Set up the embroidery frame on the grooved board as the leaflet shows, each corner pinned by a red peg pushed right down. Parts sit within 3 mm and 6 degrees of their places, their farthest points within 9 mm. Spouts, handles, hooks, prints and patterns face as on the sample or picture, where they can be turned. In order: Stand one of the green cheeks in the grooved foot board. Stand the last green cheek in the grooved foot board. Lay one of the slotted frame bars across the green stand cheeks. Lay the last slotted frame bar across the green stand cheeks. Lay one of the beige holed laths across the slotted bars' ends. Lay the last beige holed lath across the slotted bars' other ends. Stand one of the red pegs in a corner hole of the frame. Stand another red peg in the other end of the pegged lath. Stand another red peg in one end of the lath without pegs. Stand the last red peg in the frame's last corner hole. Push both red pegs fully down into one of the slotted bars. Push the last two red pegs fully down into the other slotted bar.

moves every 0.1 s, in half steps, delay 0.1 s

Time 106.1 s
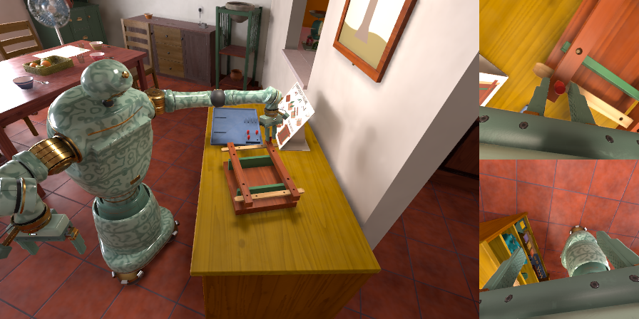C540 R392656335500600500400500495110e325630334 L553673502510598482415499447030e483639541

L497450500
L494440508
L480470532
L465512561500500500503
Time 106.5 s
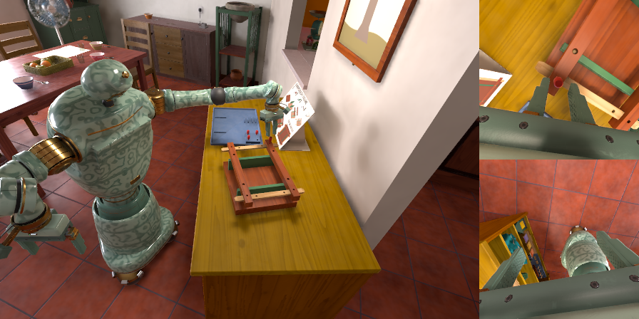C540 R392657335500600501400500495110e325629334 L551663504510598482415499447030e483635542

L457542578
L454552581
L451554578
L451554578500500500503
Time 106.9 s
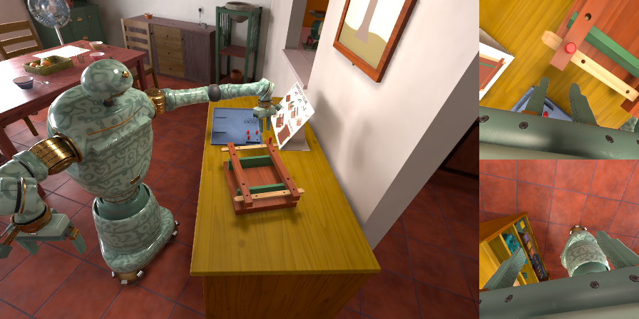C540 R392656335500600501400500495110e325630334 L543671519511598482415499447033e473640560

L453554580
L454552578
L456548572
L461544566
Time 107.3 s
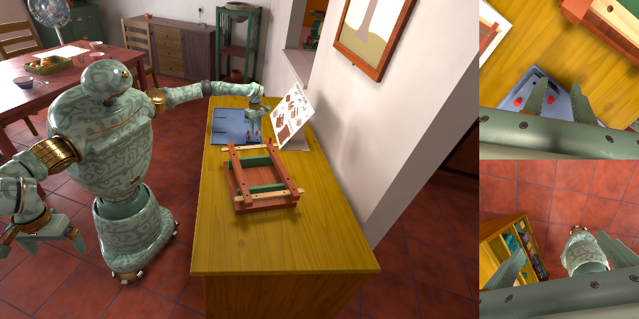C540 R392656335500600501400500495110e325630334 L534683535511598482416500447036e460639574

L472532549
L483518528
L493508512
L496502505
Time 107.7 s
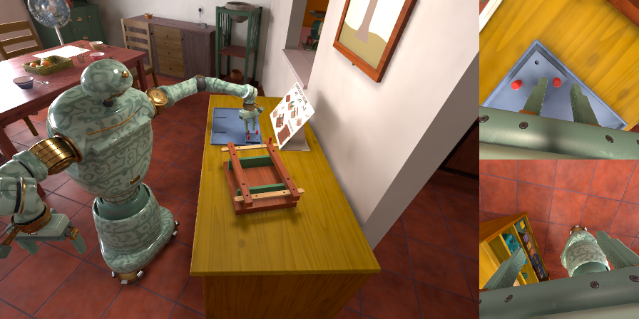C540 R392656335500600500400500495110e325630334 L529689544511598482415500447036e454636579

hold
hold
L500512500498500499500
L500526500
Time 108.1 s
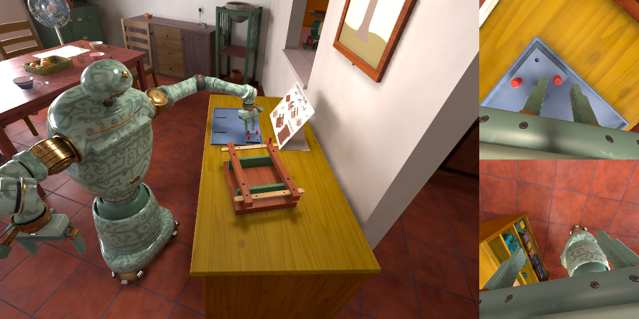C540 R392656335500600500400500495110e325630334 L529689544511598482415500447036e454636579

L499538502
L500540500
L499538502
L499530502
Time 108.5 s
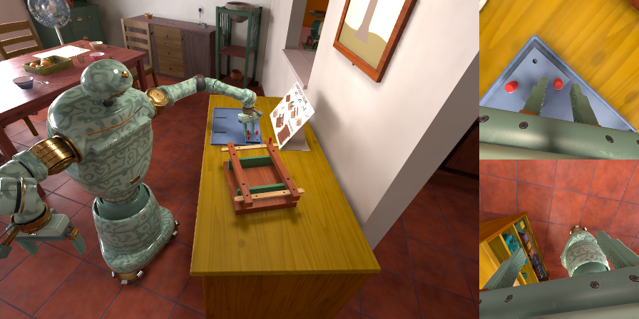C540 R392656335500600500400500495110e325630334 L529697544511598481415500447036e454637579

L499516502
L500504500
hold
L500498500500498500464
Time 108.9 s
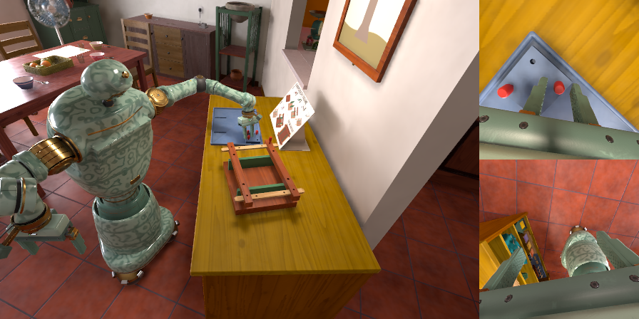C540 R392656335500600500400500495110e325630334 L529700544511598481416500446036e454638578

hold
L500500500500500500500
hold
hold
hold
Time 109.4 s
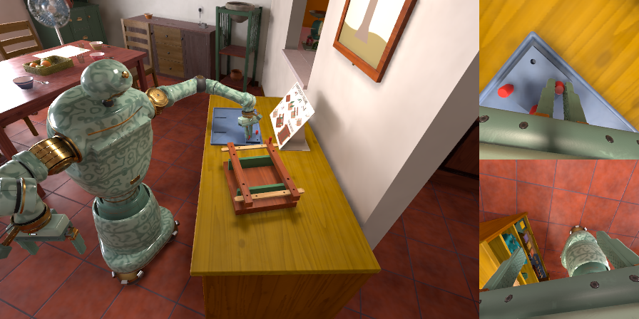C540 R392656335500600500400500495110e325630334 L529700544511598481416500446014e454638578

L500486500
L498470499
L497446498
L495428491
L485426468
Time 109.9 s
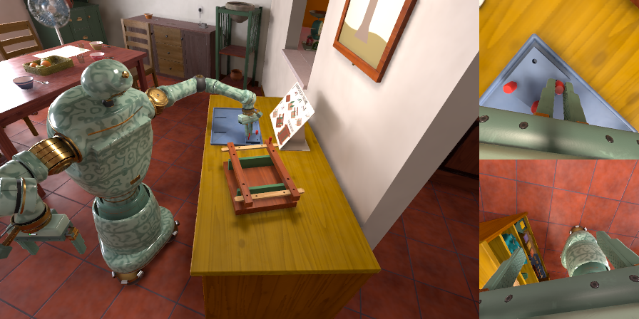C540 R392656335500600500400500495110e325630334 L529693544512598481416500446014e454636579

L473432443
L464440423
L460446412
L458452408
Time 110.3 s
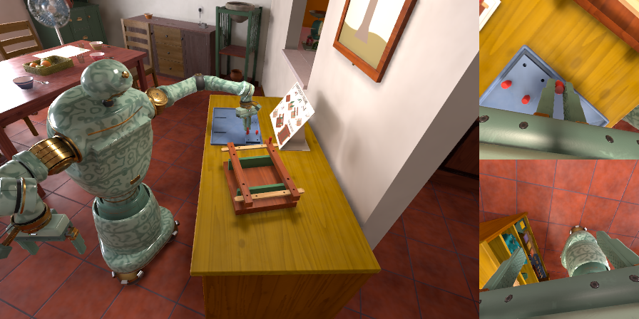C540 R392656335500600500400500495110e325629334 L522677529512598482416500446014e455636578

L457452405e528504481
L456450404e533504475
L455448406e543502465
L456452407e546500457
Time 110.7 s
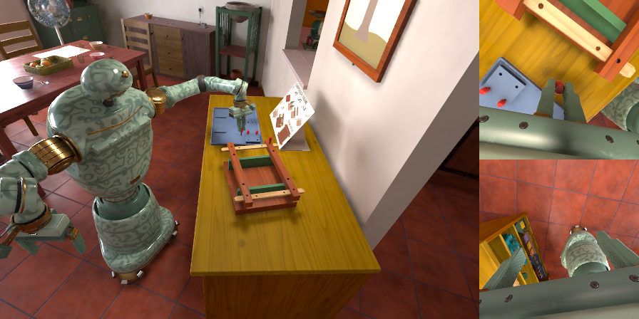C540 R392656335500600500400500495110e325629334 L514668512512598482416500446014e462636573

L459456409
L463478420
L470506441
L484524465
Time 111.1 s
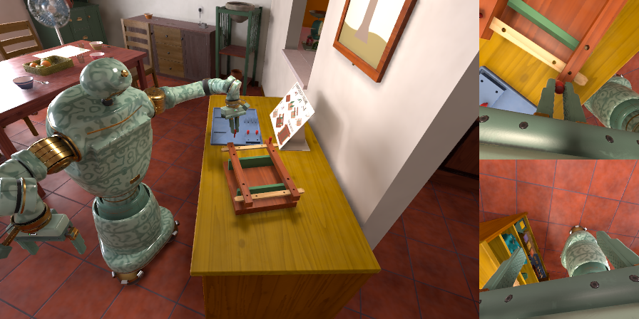C540 R392657335500600501400500495110e325629334 L505662494511598482416500446014e470636564

L494526488
L497518500
L499506502
hold
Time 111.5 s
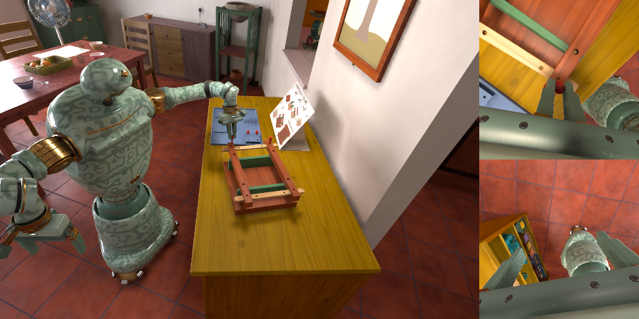C540 R392656335500600500400500495110e325629334 L504666491511598481416499446014e470638564

hold
L500504500
L500512500
L498516499502502501500
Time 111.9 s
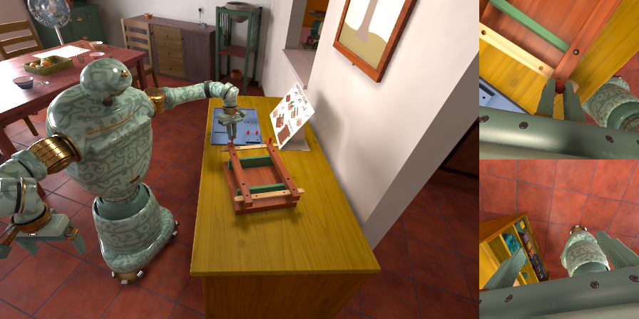C540 R392656335500600500400500495110e325629334 L504668491511598481416499446014e470638564

L499516502
L499512502
L499510502
L498508499
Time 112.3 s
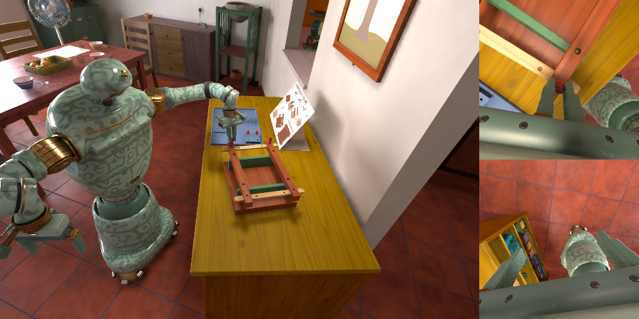C540 R392656335500600500400500495110e325629334 L504671491510598482415499447014e470639564

L500508500
L500510500
L499508502
hold
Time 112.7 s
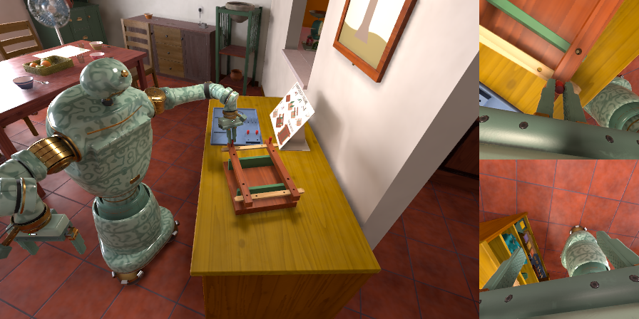C540 R392656335500600500400500495110e325629334 L504672491511598482415499447014e469640565

hold
L498504499
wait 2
L500502500
L500498500500500500516
hold
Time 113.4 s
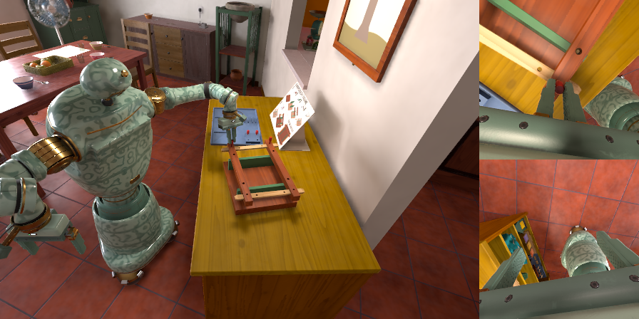C540 R392657335500600500400500495110e325629334 L504672491511598482415499447020e469640565

hold
hold
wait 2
L498492499
L498480499
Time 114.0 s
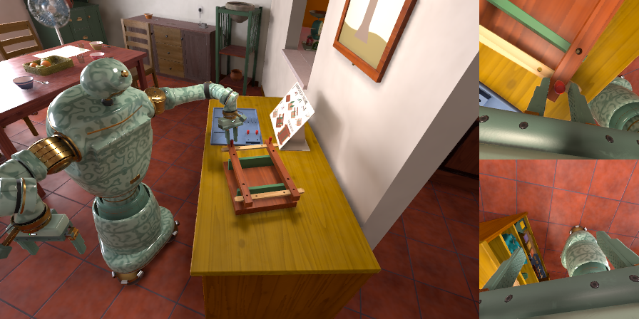C540 R392656335500600500400500495110e325629334 L504672491511598482415500447030e469640564

L500466500
L500458500
L499462502
L499474502
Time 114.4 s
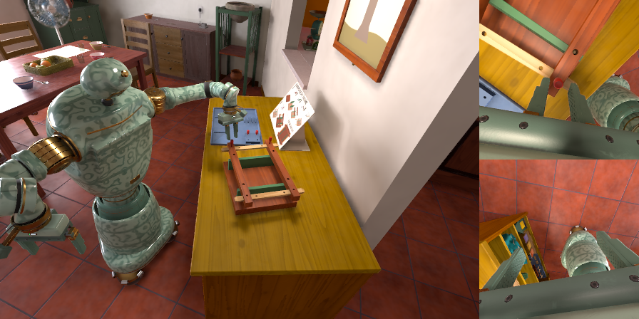C540 R392656335500600500400500495110e325629334 L504664491511598482415500447030e471637563

L500488500
L500496500
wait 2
B501500500
B504500502
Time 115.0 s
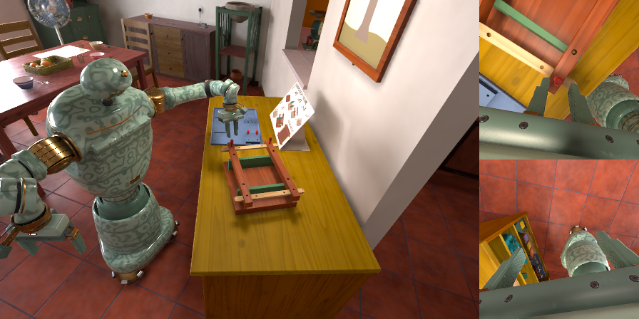C540 R392656335500600500400500495110e325629334 L504663491511598482415500447030e471636563

B508500504
B512499505
B516499507
B520499509
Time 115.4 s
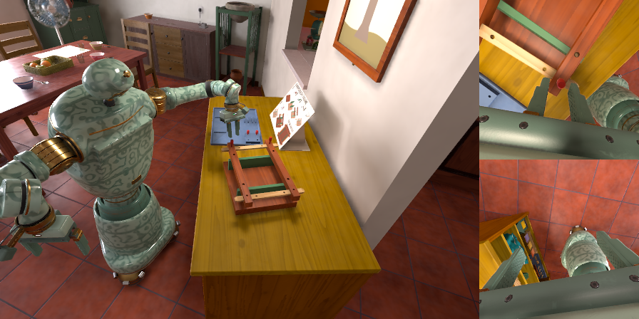C540 R398656333500600500400500494110e331629331 L508663491511598482416500446030e474636562

B523499510
B525499510
B526499511
B526499511
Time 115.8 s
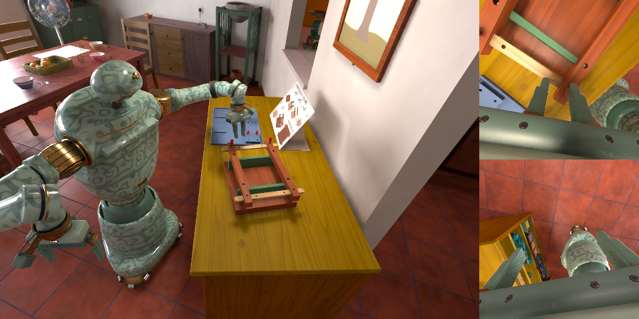C540 R409657330500600500400500491110e344629326 L515663490511598483417500444030e480636560

B526498512
B525498511
B523499510
B521500509
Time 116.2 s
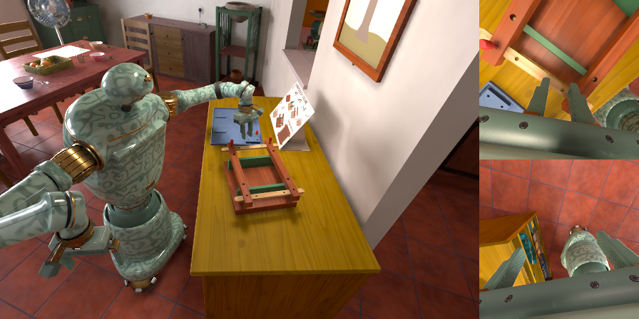C540 R425657326500600501401500488110e358629320 L525663490512598483420500441030e486636559

B517499508
B514499506
B510499504
B506500502
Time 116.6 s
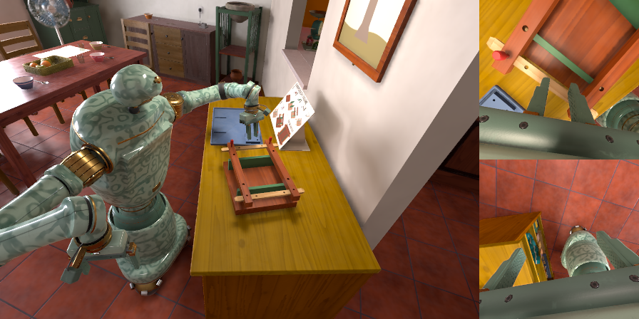C540 R432657324500600501401500486110e366629317 L529663490512598483421500439030e490636558

hold
hold
hold
hold
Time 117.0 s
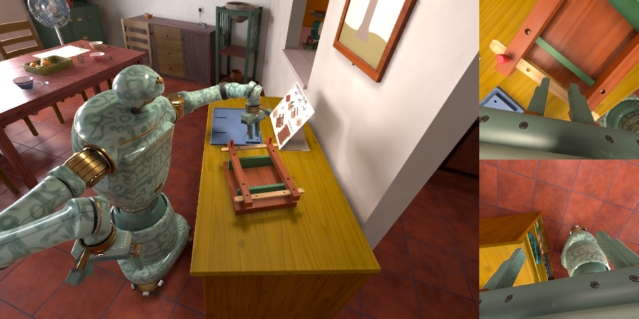C540 R433656324500600500401500486110e367629317 L530663490512598483421500439030e490636558

hold
hold
L499504512498498499500
L498510529498496499500
L498518554498490496500
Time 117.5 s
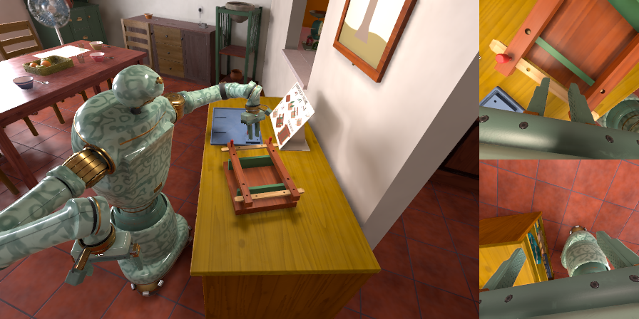C540 R433657324500600501401500486110e367629317 L530663492513598483421499438030e488637561

L496526576497486495503
L495534593495484493500
L496538602493482492500
L495538603493480492500
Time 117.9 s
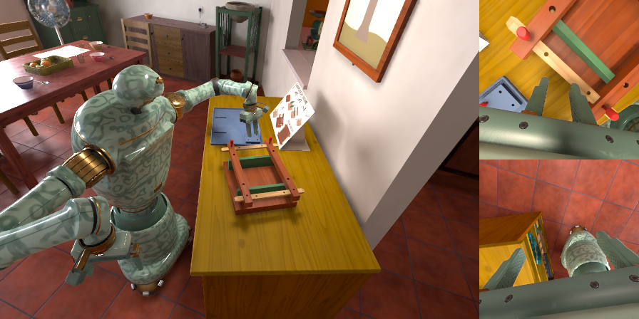C540 R433656324500600501401500486110e367629317 L530670508519597482428501431033e470633573

L495536603493480492500
L495538603493482492500
L498538603493482492504e421476519
L497538604495480493500
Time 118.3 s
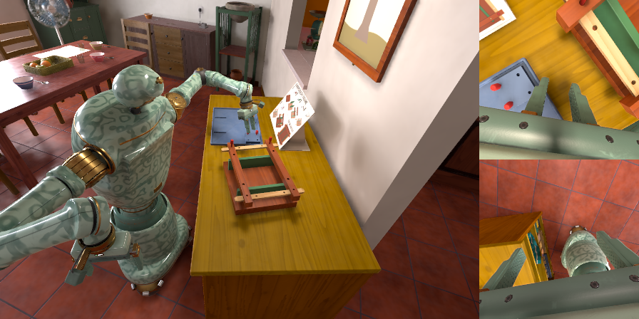C540 R433656324500600501401500486110e367629317 L529678530526594480438501421034e451625580

L497536604495480493500
L495536597495482493500
L496532586495484493500
L498522564497488495500
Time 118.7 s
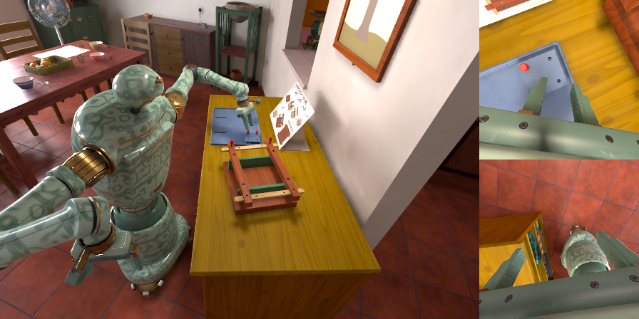C540 R433656324500600501401500486110e367629317 L529687553534592480451500413037e441623581

L499514540498492496500
L499506517
hold
hold
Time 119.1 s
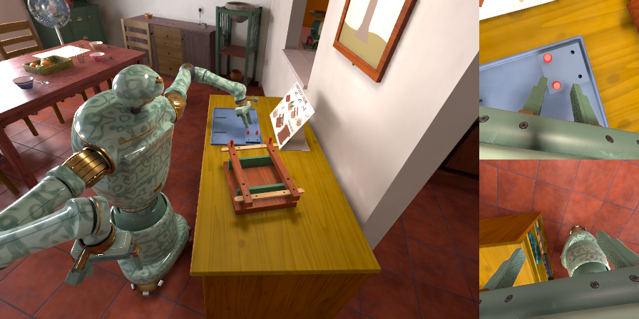C540 R433656324500600501401500486110e367629317 L529689559537591481454500411037e439623581

L498512499
L500526500
L500536500
L499542502502502501500e510512500
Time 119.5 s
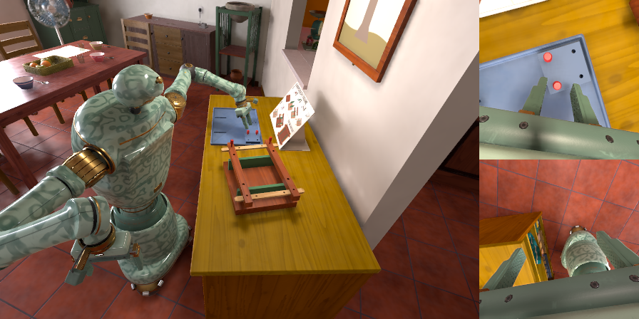C540 R433656324500600500401500486110e367629317 L529692558537591481454500411037e440624581

L497538500e507514501
L498530499500500500500
L500514500
L499504502
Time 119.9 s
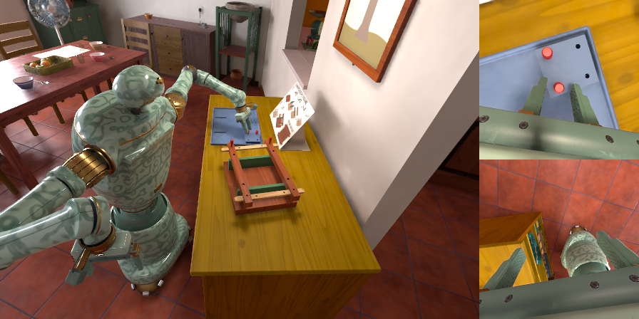C540 R433656324500600500401500486110e367629317 L529700558536591481453500412037e441626581

hold
L500500500500500500463
hold
hold
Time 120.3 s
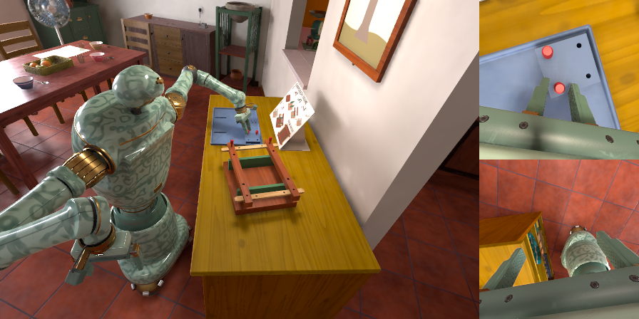C540 R433656324500600500401500486110e367629317 L529700558536591481453500412014e442626581

hold
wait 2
L497486500
L498470499
L500450497
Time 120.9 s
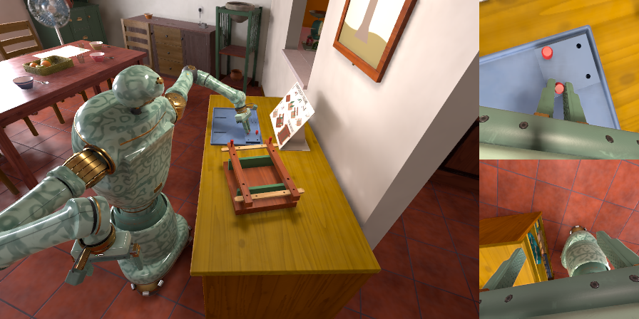C540 R433656324500600500401500486110e367629317 L529698559536591481453500412014e441625581

L503434492
L508428473
L517432450
L523440426e535504497
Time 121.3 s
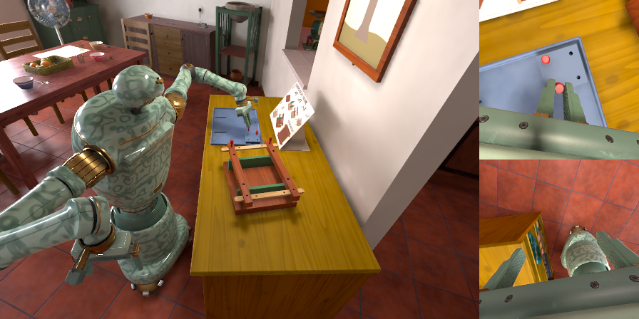C540 R433656324500600500401500486110e367629317 L530685555536591481453500412014e441622581

L527446414e549512496
L528450410e559518493
L529450408
L530450407
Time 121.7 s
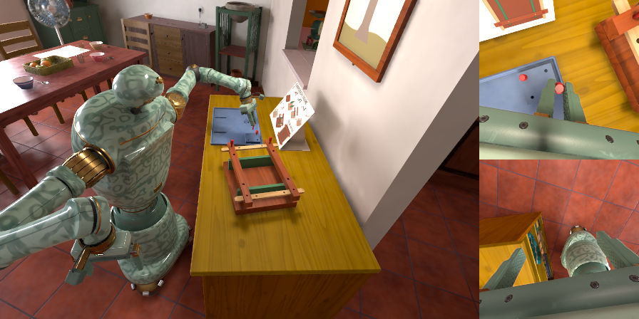C540 R433656324500600500401500486110e367629317 L536673537536591481453500412014e453626580

L529450408
L529450408
L529450408
L529450408
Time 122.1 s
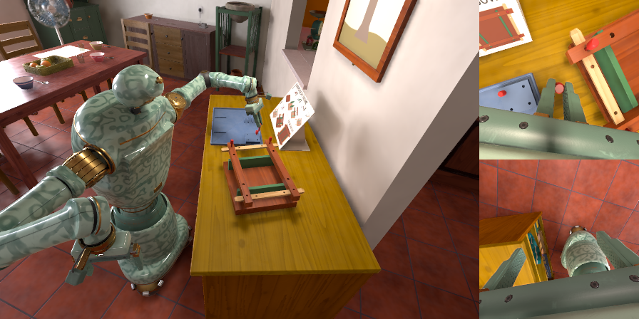C540 R433656324500600500401500486110e367629317 L542662515535591480453499412014e472633573

L529452408
L530470404
L531488399
L532500398
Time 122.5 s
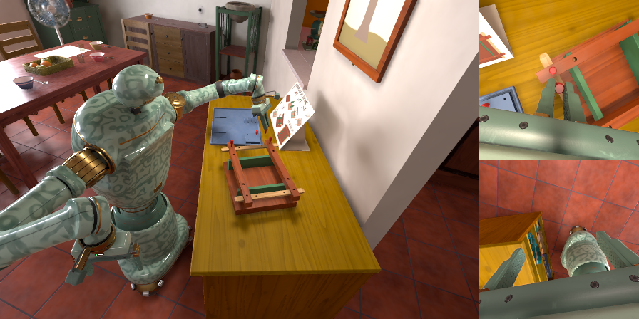C540 R433656324500600500401500486110e367629317 L548655497535592480453499412014e491638557

L532502398
L532502398
L532502398
L532504398
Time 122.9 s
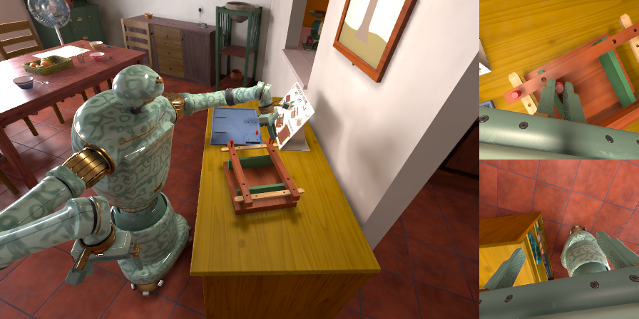C540 R433656324500600500401500486110e367629317 L554655475535592481453499412014e504639539

L532506398
L532504398
L532504395
L532504398
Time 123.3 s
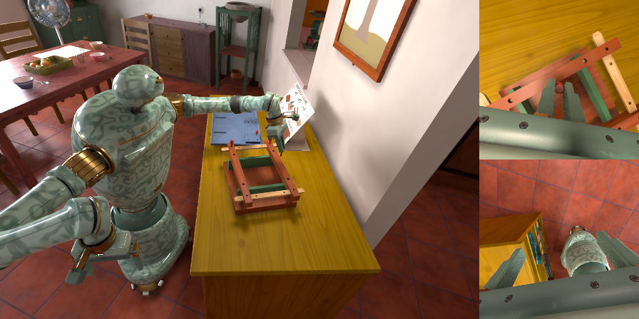C540 R433656324500600500401500486110e367629317 L562657451535592481453499412014e511638518

L532504398
L532506401
L531510405
L524524427
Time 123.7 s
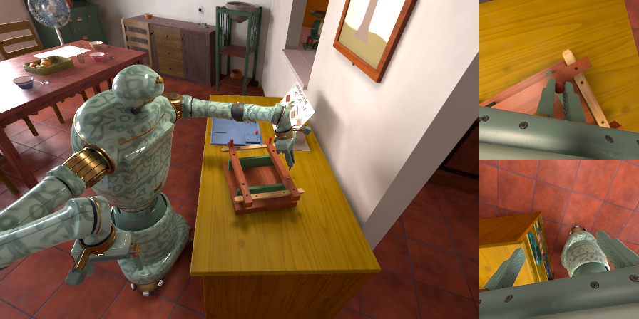C540 R433656324500600500401500486110e367629317 L567658432534592481453499412014e512636495

L517538452
L509540479
L505534494
L502518501
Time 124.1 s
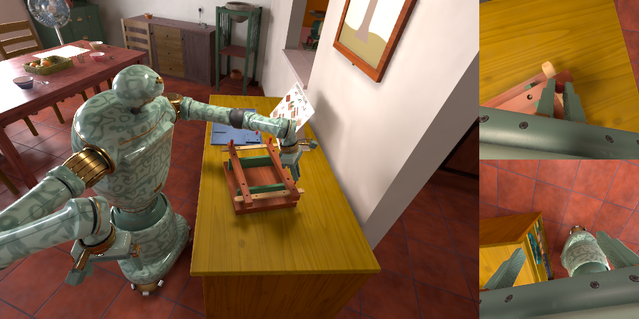C540 R433657324500600500401500486110e367629317 L570665422535592481453499412014e511639489

hold
hold
L499500502
hold
L500506503500498500500
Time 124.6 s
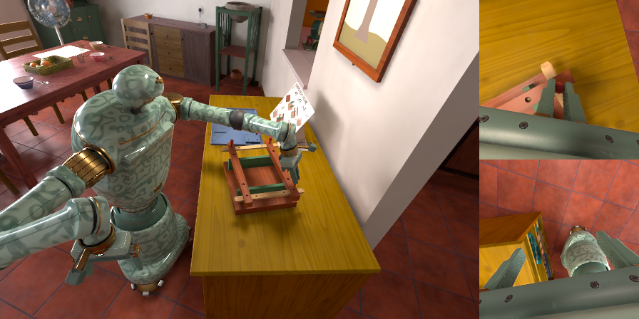C540 R433656324500600501401500486110e367629317 L570666423535592481453499412014e511639489

L502512501
L502516501502498501500
L500514500
L499510502
